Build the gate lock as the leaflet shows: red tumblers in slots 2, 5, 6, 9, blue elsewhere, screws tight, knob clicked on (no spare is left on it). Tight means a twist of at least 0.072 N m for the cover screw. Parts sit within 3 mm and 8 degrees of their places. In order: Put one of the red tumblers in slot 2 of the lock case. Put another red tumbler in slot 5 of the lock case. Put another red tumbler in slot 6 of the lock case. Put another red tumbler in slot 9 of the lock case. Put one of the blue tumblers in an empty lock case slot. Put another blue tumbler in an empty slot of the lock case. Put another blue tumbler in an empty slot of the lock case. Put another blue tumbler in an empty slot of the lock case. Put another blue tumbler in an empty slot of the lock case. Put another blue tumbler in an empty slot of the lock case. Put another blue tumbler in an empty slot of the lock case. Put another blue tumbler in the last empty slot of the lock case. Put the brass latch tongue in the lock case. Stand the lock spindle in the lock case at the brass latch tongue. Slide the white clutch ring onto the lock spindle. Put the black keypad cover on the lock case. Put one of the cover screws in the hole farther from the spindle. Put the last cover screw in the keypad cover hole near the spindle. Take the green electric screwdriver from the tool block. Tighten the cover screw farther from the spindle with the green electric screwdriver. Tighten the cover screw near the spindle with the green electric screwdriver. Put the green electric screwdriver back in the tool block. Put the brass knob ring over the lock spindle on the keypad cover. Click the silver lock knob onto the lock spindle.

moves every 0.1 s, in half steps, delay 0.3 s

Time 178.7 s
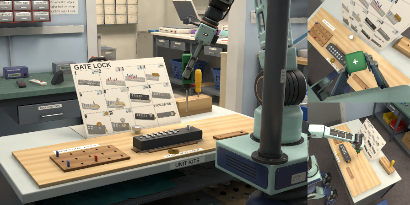C513 R532562662460591503511501599041e577471577

R527500589502536500500
R528498587502538500500
R527498589502538500500
R523500590502536500500
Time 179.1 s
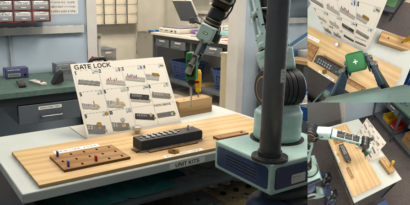C513 R538563682462592514537502593041e575476588

R516502593502538500500
R505502594502538499500
R494502591502536499500
R482502590502534500500
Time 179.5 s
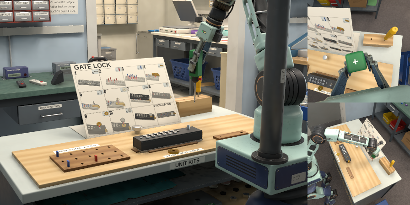C513 R543563702467592524562502579041e572482598

R474504588502528500500
R468502577502516500500
R466502564
R475500543
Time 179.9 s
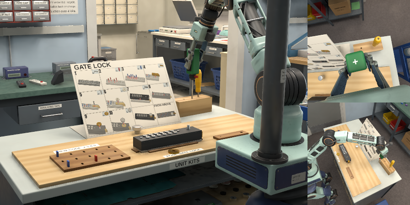C513 R541564722475592531580501560041e567493611

R483500525
R491496512
R494496507
hold
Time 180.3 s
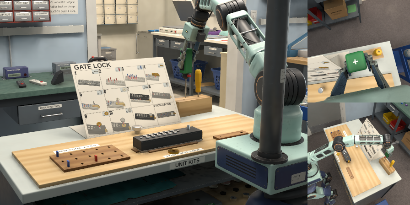C513 R535565734477592532583501556041e564510624

R500496500
hold
hold
hold
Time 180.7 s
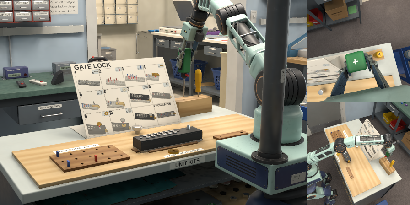C513 R534565735477592533583501556041e564514627

R500504500
R502508500
R502514499
R500520498
R499528498
R500538500
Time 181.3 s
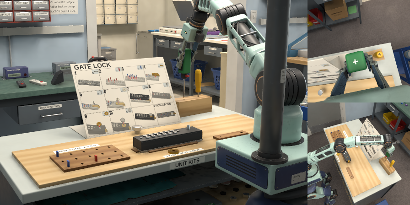C513 R534566736477592533583501556041e564514627

R500538500500502500500
R500536498
R500530500
R500524498
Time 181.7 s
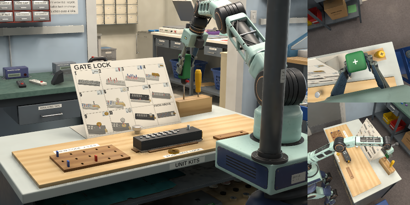C513 R534572735477592533583501556041e563513626

R500520498
R500516498
R500510500
R500508500
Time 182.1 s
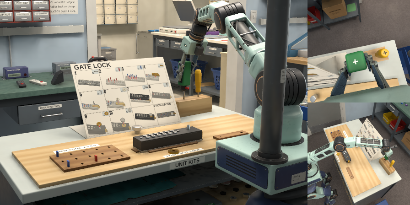C513 R534580735477592533583501556041e563513626

hold
hold
R500500500500500500523
hold
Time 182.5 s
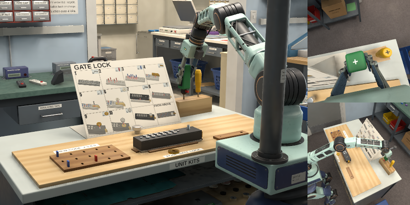C513 R534583736477592533583501556041e562513626

hold
hold
hold
hold
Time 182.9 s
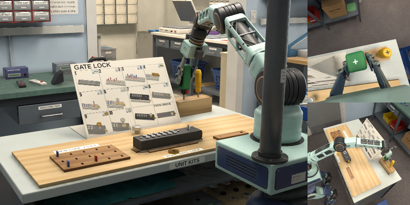C513 R534583736477591533583501556056e562513626

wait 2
R510500484e496478484
R523500467e497454470
R534498449
R541498434
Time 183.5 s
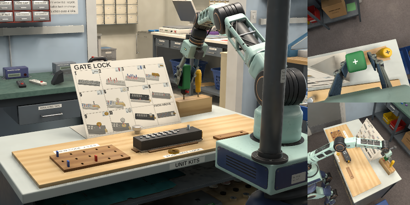C513 R534583735477592533583501556064e562513626

R549500421
R548500415
R522504411495500497500
R490508407491498494500
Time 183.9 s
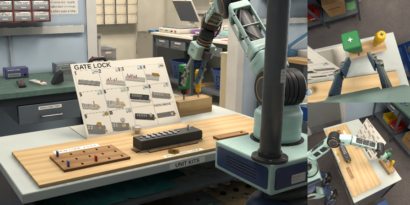C513 R542583723476591534583501556064e564500617

R471510402489498493500
R470510398489500493492
R470510396490500491500
R469510395488500491500
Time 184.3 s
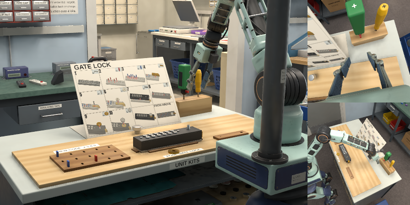C513 R545584704478592531583501556064e566487603

R469510395487500493500
R470510396489500493500
R470510396489500493500
R470510396489500493500
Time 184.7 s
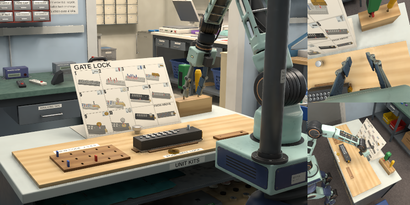C513 R538586681483595525583500556056e564479589

R470510398487500493500
R469510395487500493500
R470510398489500493500
R470510396489500493500
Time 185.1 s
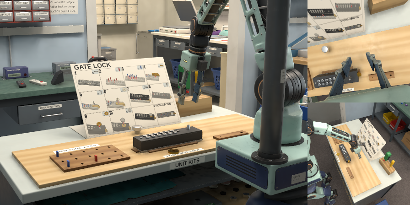C513 R532589658487597518583500556056e565474577

R470508396489500493500
R470510396489500493500
R470510398489500493500
R470512396489500493500
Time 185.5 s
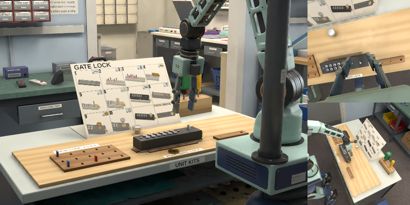C513 R526591635492599511583500555056e567471568

R471526400489500495500
R475544411489500495500
R481560435493500496500
R489568462e448514510
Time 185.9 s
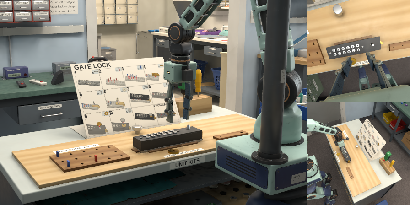C513 R519593613497600505583499555056e570469561

R496556483496500499500e454512509
R499534496
R500520500500500502500
R500512498
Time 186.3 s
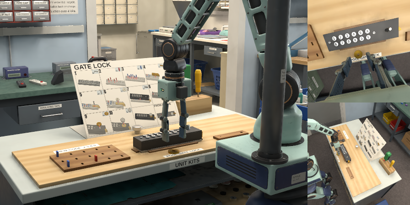C513 R516607601500600501583499555056e562471562

hold
hold
R500500502
hold
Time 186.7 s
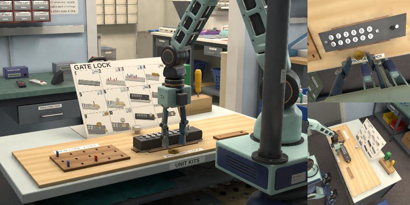C513 R516611600500600500583500555056e557473563

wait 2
R500514500
R500528502
R500526502
R500516500
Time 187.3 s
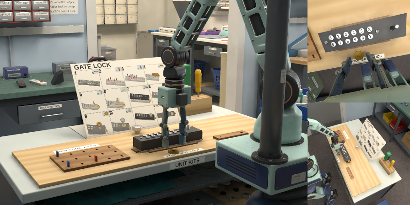C513 R516611600499600500583500555056e557473563

hold
hold
hold
R500500500498500500460
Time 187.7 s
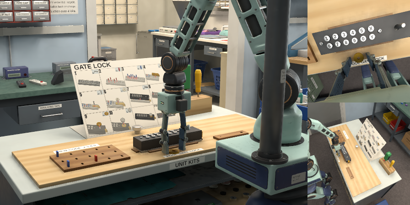C513 R516616601500600500583500555056e553475566

R500500500498500500460
R500500500500500500460
R500500500500500500460
R500500500500500500464
hold
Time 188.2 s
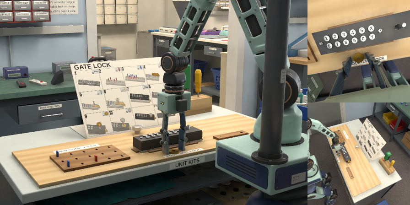C513 R516616601500600499583500555048e553475566

hold
hold
hold
hold
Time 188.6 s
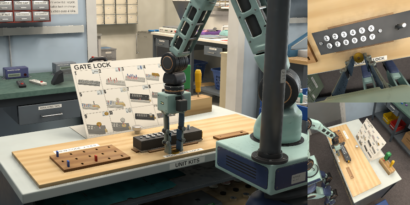C513 R516616601500600500583500555035e553475566

R500486500
R500468500
R501448502500498500500
R504436507500494500500
R511428521500484500500
R517430539500472498500
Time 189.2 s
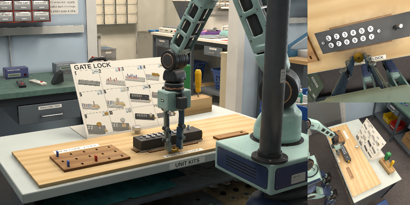C513 R516612601500600500583501555035e556473564

R527446558500466498500
R535468573500464498500
R540486580500466500500
R539498582500466500500
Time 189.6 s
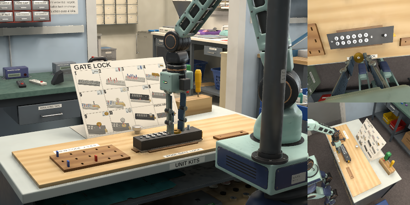C513 R518597605499600500576501565035e567470561

R535510575500468500500
R528520561502472499500
R518524535502484499500
R507522514502494500500
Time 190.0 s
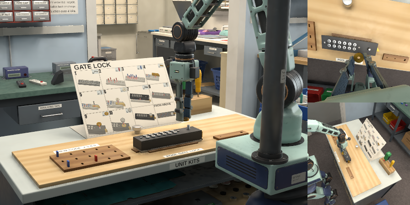C513 R526593622500600499557501582035e567470566

R501518502
R500512500
hold
hold
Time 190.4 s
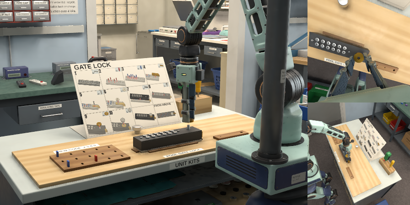C513 R530598631500600499545500589035e563473572

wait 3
R501502502
hold
R501506502
R500508500
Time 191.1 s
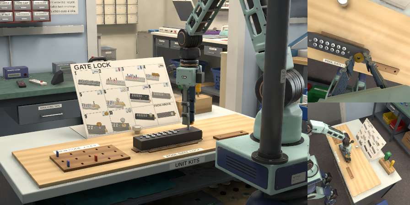C513 R530599631500600500545500589035e563473572

R500510500
R500510500
R500512500
R500512500
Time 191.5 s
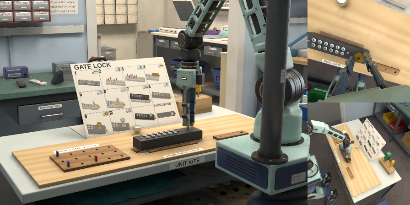C513 R530601631500600500545500589035e562473573

R500512500
R500510498
R500510498
R500508500
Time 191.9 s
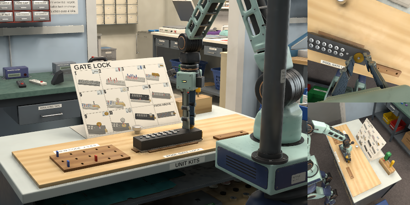C513 R530603631500600500545500589035e561474574

hold
hold
R500502500500500500513
hold
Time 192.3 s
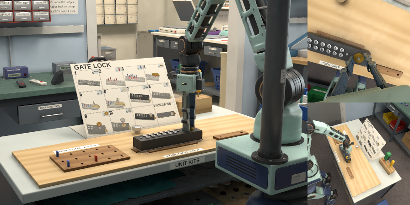C513 R530605631500600500545500589034e560475575

hold
hold
hold
hold
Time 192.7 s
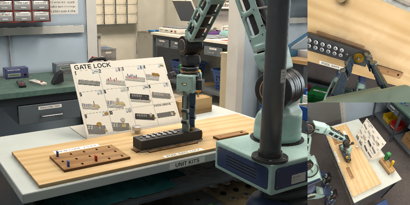C513 R530605631500600500545500589046e560475575

R500478500
R498458501
R477458511
R451472523500500500509
R425486537e450522520
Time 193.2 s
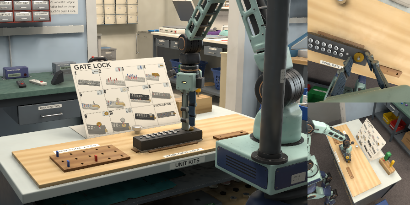C513 R530602631500600500545500589047e561474574

R408496545
R399502549
R399502551500500500500
R399502549
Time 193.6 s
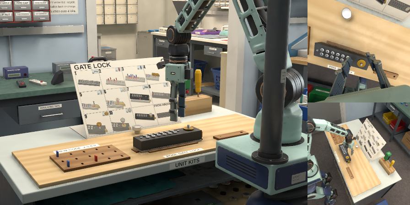C513 R518597637500600500545500589056e557475575

R401504547
R414518540
R434532533
R462536519
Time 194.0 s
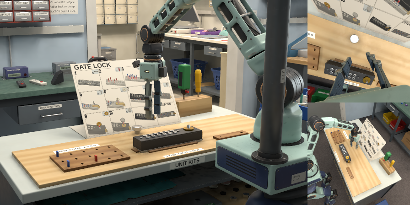C513 R496597648501600499545500589056e543485584

R485532509
R498520501
R500512500
hold
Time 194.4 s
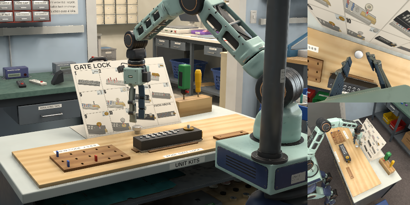C513 R484603653501600500545500589056e533496590

R500502500
R500500500
hold
hold
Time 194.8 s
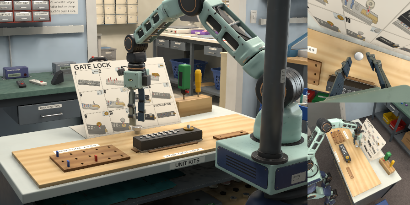C513 R484606653500600500545500589056e532497591

R500510500
R502522500
R502528500
R502526500
R500522500500498500500
R500514500
